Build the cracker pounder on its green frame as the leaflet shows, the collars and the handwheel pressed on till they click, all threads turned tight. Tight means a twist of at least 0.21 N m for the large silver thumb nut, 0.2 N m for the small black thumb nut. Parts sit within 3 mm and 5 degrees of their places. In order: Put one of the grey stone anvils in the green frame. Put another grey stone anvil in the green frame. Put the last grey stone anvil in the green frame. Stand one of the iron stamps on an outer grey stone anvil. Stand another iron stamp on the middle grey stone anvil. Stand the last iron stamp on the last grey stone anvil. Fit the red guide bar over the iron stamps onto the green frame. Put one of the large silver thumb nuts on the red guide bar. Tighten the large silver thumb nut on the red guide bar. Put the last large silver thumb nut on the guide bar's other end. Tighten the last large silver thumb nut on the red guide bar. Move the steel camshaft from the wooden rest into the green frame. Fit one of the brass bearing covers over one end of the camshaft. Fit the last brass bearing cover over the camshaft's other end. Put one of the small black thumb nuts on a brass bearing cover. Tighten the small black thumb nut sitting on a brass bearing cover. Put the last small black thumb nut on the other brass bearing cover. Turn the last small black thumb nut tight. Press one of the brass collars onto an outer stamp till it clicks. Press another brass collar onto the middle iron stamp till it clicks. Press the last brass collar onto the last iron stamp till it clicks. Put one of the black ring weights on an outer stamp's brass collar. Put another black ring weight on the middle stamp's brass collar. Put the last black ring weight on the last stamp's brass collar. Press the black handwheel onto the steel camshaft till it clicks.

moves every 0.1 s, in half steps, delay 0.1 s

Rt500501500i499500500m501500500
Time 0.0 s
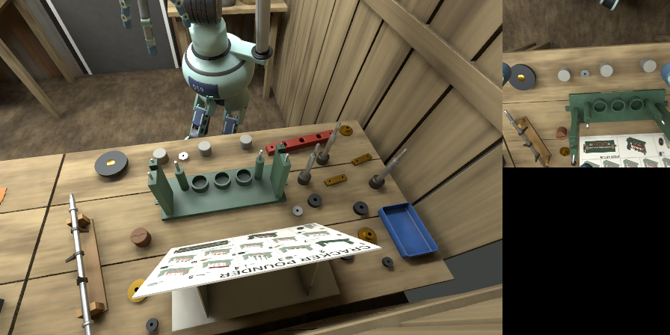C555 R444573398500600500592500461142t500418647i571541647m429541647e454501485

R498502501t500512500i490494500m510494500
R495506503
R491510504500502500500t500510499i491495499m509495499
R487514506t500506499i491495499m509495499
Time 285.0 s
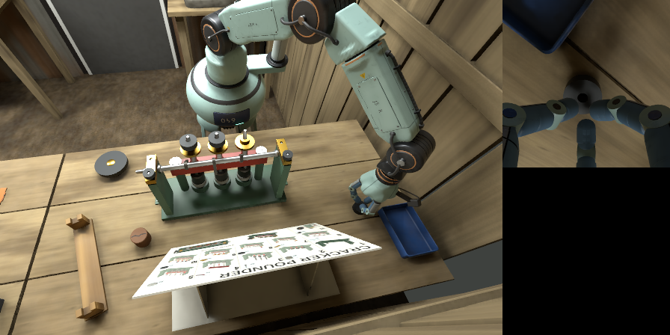C555 R586654331501600499407500464001t500489640i506503638m494503638e532544386

R450410520t500491507i508506509m492506509
R474454510t500493506i507506508
Rt500499504i504504506m496504506
Rt500507502i499499502m501499502
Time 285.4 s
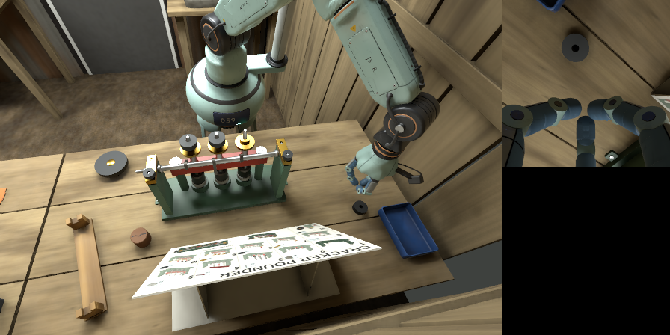C555 R578639334501600499407501464013t500484646i512507646m488507646e526534390

R500500500500500500500t500508500i496498500m504498500
Rt500507500i495497500m505497500
R504504498t500491500i506503500m494504500
R515524495t500477500i518510500m482510500
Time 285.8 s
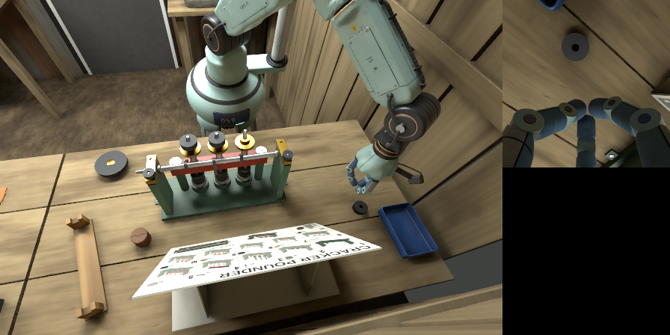C555 R578639334501600499407501464003t500492647i509505647m491505647e526534390

R529546491t500476500i524514500m476514500
R545572483t500480500
R551584482501500502500
R540576485
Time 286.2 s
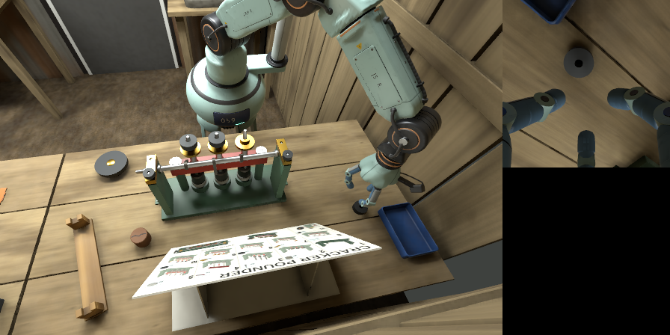C555 R586651331500600500407500464056t500464647i531518647m469518647e534548385

R523552491
R507524497
hold
hold
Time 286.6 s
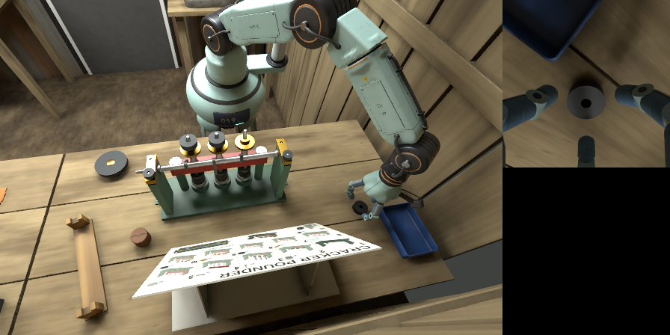C555 R590660330499600500407500464061t500461647i534519647m467519647e537554383

R500500500
R500504500t500506500i495497500m505497500
R500516500
R500528500t500507500i495497500m505497500
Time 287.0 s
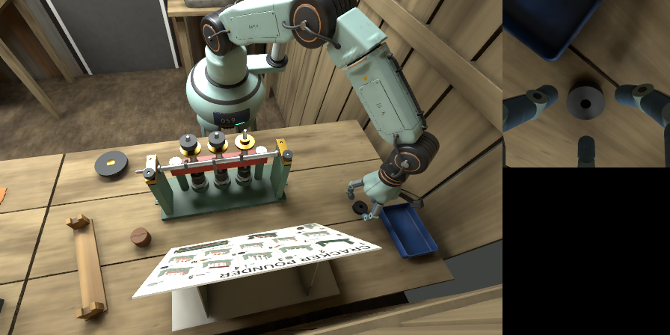C555 R590661330500600500407500464056t500465647i531518647m469518647e537554383

R500528500t500507500i495497500m505497500
R500520500t500507500i495497500m505497500
Rt500507500i495497500m505497500
R500502500t500507500i495497500m505497500
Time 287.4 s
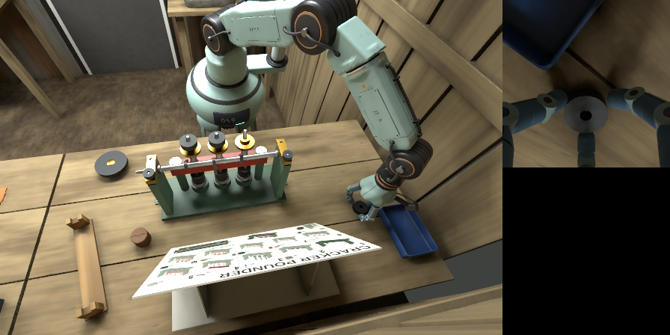C555 R590666330500600500407500464042t500472647i526515647m474515647e538557382

Rt500501499i495497499m505497499
Rt500504498i497498498m504498498
Rt500513495i487492494m514492494
Rt500521491i477487488m523486488
Rt500524489i473485485m527483484
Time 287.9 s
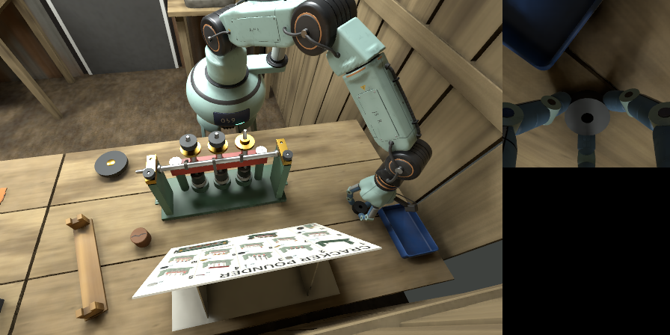C555 R590666330500600500407500464035t500476647i523513646m477514647e538557382

R498494501t500522489
R493476503m527483483
R484450508
R471418514
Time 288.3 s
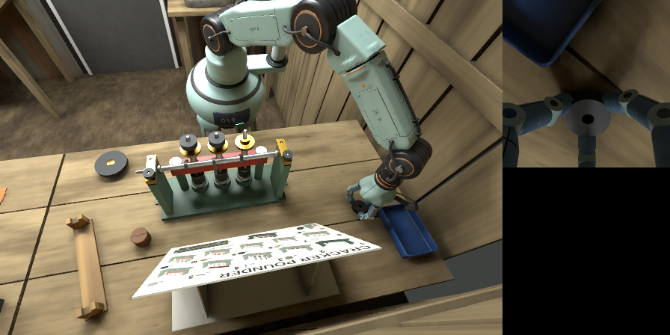C555 R589663330500600500407500464033t500478647i522512646m478514647e536552383

R459396517
R445388520
R433390521
R421392525
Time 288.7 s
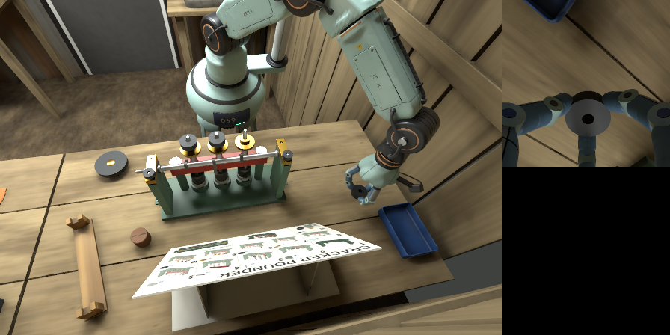C555 R579641334500600499407500464033t500478647i522512646m478514646e525533391

R413400526
R404412526
R396420528
R390428526
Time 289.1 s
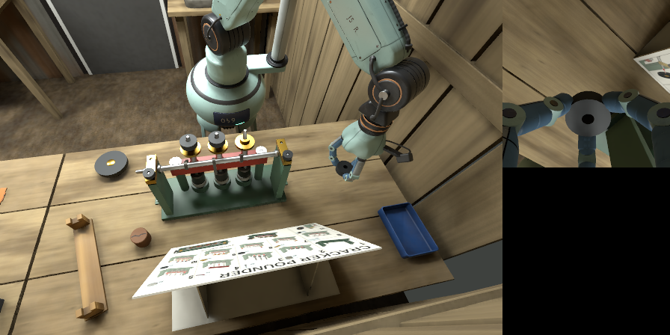C555 R560620340501600499407500464033t500478647i522512646m478514646e509517403

R384436527
R381446528i473487485m526482484
R378454527
R373462527
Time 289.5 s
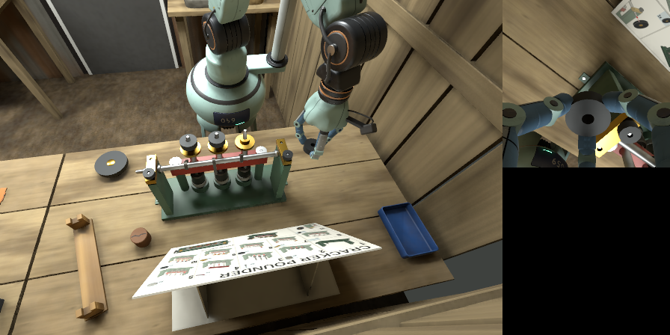C555 R538609345501600500407500464033t500478647i522513646m478514646e497509413

R373472527
R378478527
R391486523
R421498516501500502500
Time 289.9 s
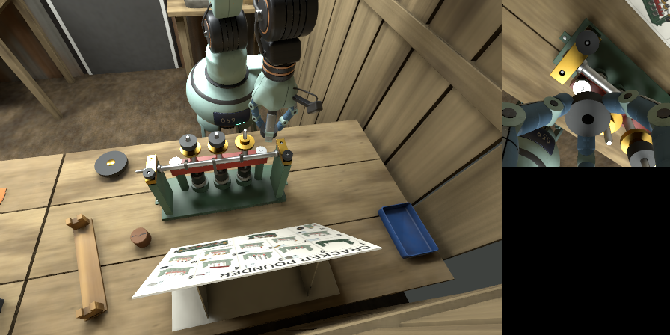C555 R508602351501600500407501464033t500478647i521513646m477513647e486503429

R452506510
R478504504
R494500501
hold
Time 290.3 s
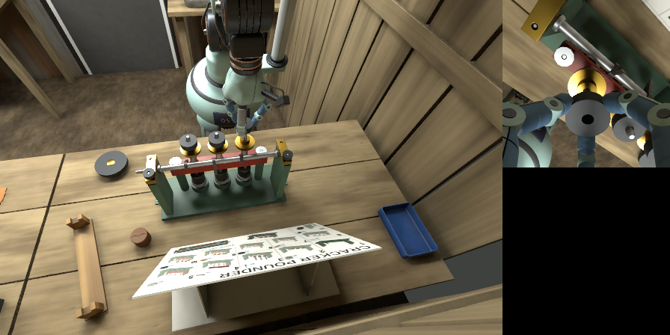C555 R499602353500600500407500464033t500478647i521513646m477513647e486502431

hold
hold
R502502499
R504504498
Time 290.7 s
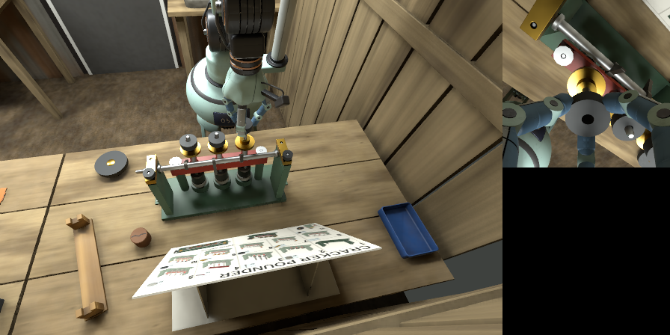C555 R499602353500600500407500464033t500478647i521513646m477513647e486502431

R504504498
R502506499
R501508502
R501510502
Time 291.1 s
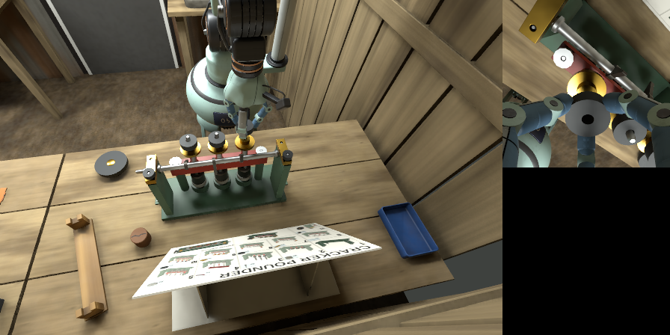C555 R499604353500600500407500464033t500478647i521513646m477513647e486502430

R500510500
R500510500
R500510500
R500510500
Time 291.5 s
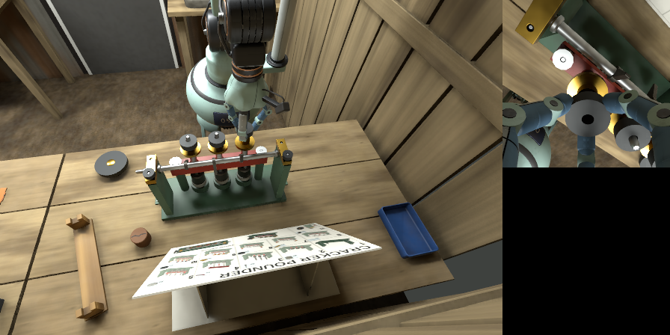C555 R499606353500600500407500464033t500478647i521513646m477513647e486503429

R500510500
R500510500
R500510500i475486485m528483483
R500510500
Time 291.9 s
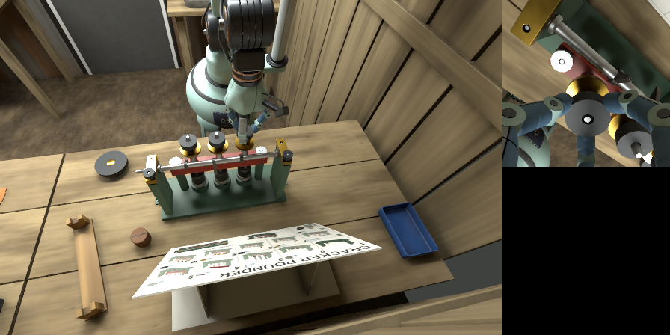C555 R499609353500600500407500464033t500478647i521513646m477513646e486503428

R500510500
R500510500
R500510500
R500508500
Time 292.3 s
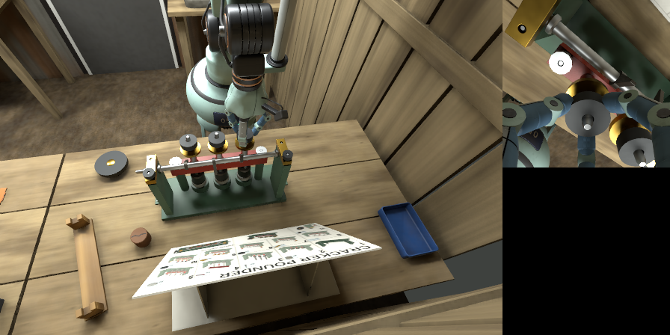C555 R499612353500600500407500464033t500478647i521513646m477513646e487503426

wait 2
Rt500514494i482491492m519488491
Rt500503499i496498499m505497499
R500500500t500499500i501501500m499501500
R500498500500498500500t500497500i503502500m497502500
R498486501500494500500t500492500i505503500m495503500
R495468503500488500500t500478499i517510499m484509499
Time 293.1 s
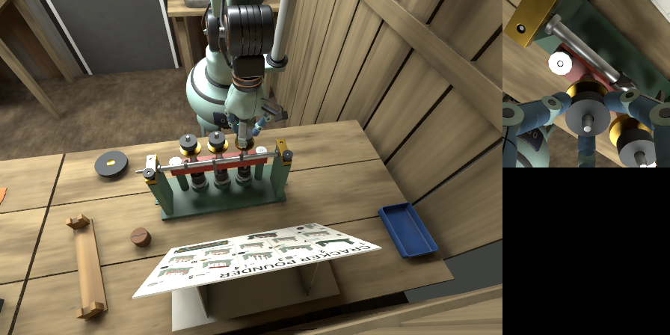C555 R499611353500600500407500463039t500474647i524514646m475515647e487503427

R483456506500476500500t500471499i525514500m476513499
R471454509500468500500t500470500i527515500m474515500
R467462509500472500500t500481500i518510500m483510500
R470474508500482500500
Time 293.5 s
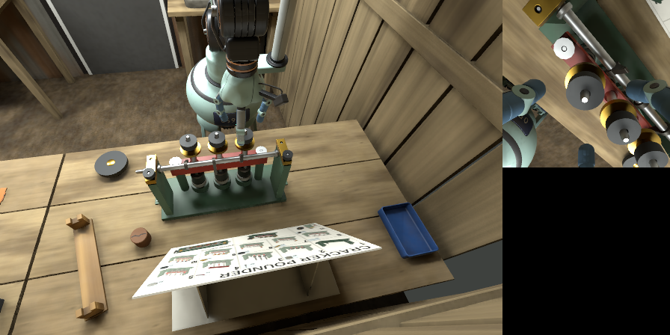C555 R495602355500600500415500447101t500441647i550529647m449530647e485502434

R484488503
hold
R500500500501500502500
hold
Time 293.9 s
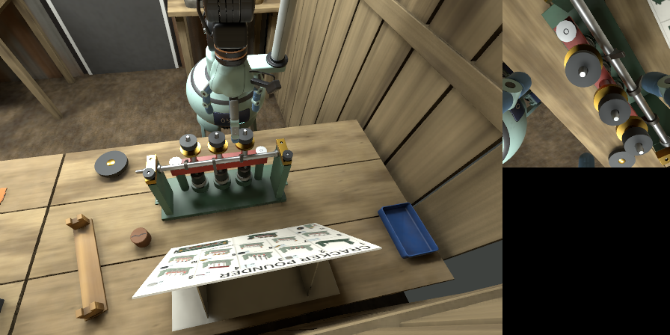C555 R492599355500600500418500442112t500436647i555532647m445532647e485502435

hold
hold
B499498500
B499494500
B498490500
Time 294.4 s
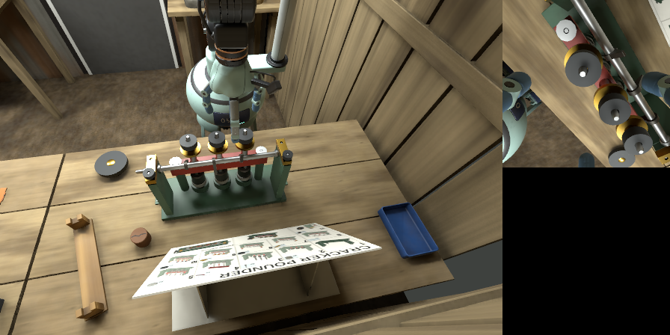C555 R491599355499600500418500442112t500436647i555532647m445532647e484502435

R497500499 B496486500
B495482500
B495478500
B494475500
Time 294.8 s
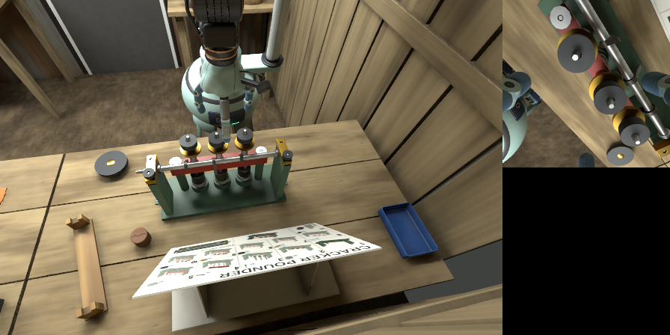C555 R485599356499600500418500442112t500436647i555532647m445532647e477502435

B493472500
B492470500
B492468500
B492466500
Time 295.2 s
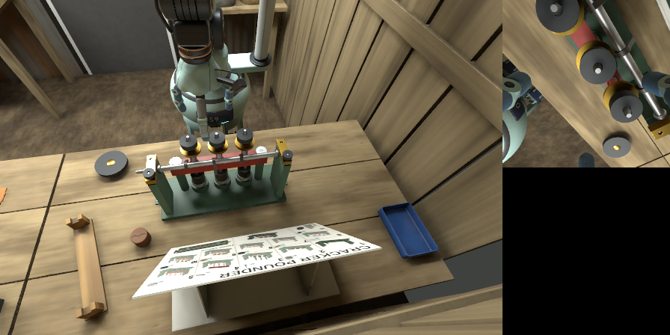C555 R472599356499600500418500442112t500436647i555532647m445532647e463502436

B491464500
B491463500
B490462500
B490461500
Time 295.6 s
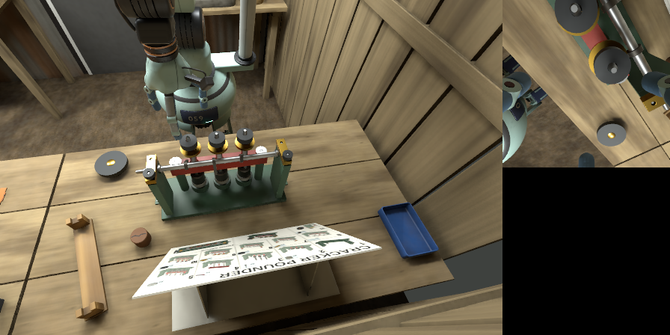C555 R455599357500600500418500442112t500436647i555532647m445532647e447502437

B491462500
B491463500
B491464500
B491466500
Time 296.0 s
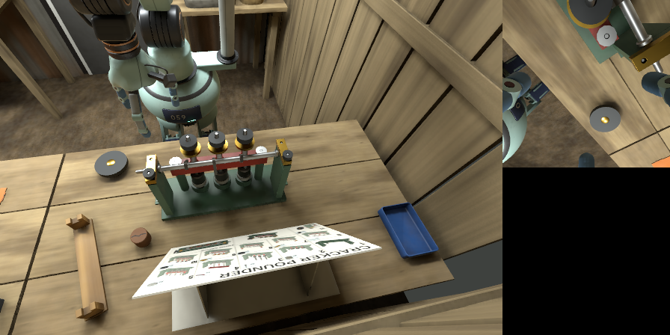C555 R440599358500600500418500442112t500436647i555532647m445532647e434502437

B492468500
B493470499
B494473499
B494476500
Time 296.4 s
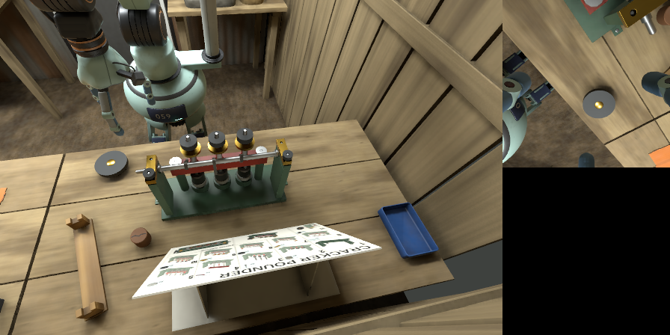C555 R425599359500600500418500442112t500436647i555532647m445532647e419502438

B494479500
B495483500
B497487500
B498491500
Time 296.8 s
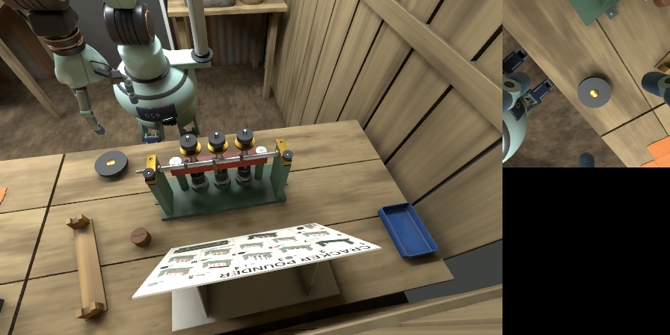C555 R415599359500600500418500442112t500436647i555532647m445532647e409502439

B499494500
hold
hold
hold
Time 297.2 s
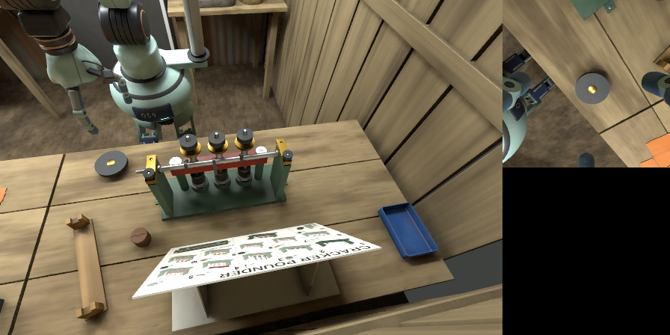C555 R413599359500600500418500442112t500436647i555532647m445532647e406502439

R495516503500496500500
R484536503500488500500
R474558506500478500500
R467578509500466500500
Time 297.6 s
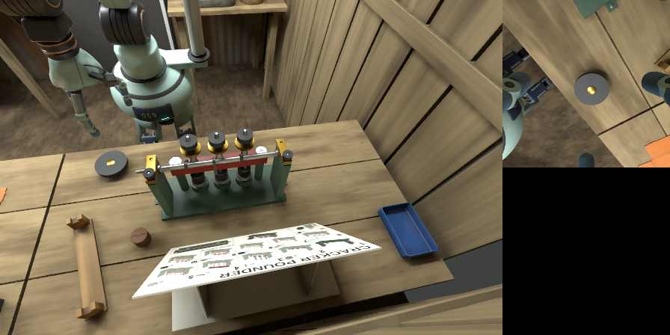C555 R411605360500600500422500437112t500436647i556532647m445532647e407502436

R463588511500458500500
R459590511500452500500
R460588510498448501500
R462588509498446501500
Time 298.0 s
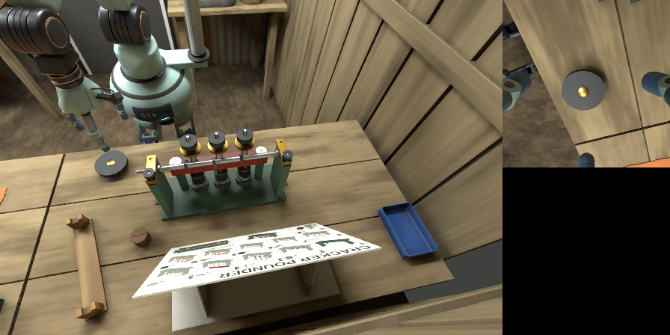C555 R402624362500600501447501415112t500436647i556532647m445532647e406504426

R460588510498446501500
R460588510500450500500
R463588511500454500500
R467584509498460501500
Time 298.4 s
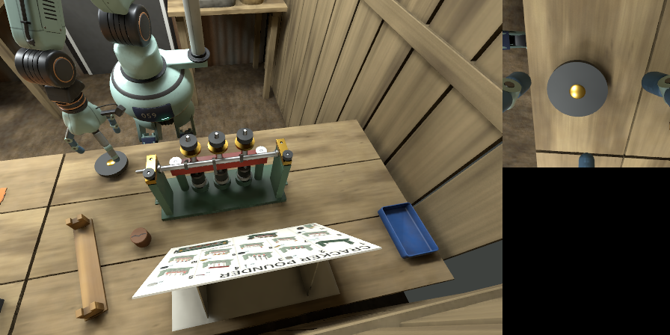C555 R394644364500600501484501401112t500436647i556532647m445532647e403510410

R477566507498474501500
R485546505498484501500
R495522503
R498506501
